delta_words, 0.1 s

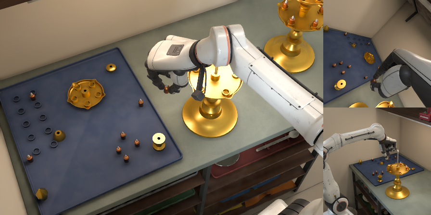R 6 956 735, -1 99 16, -90 -8 43, 2, tips 21 49 176, 23 80 178, 9 64 89, -14 61 80, -31 59 72. Base. Camera 1182, 0 82 57, 100 1 0

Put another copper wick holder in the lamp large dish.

R right 44 up 24 away 7 tipnear 1 ccw 6 tipright 1 close 2t502512496i502489496m500500500r499500500l501500501 B500500500
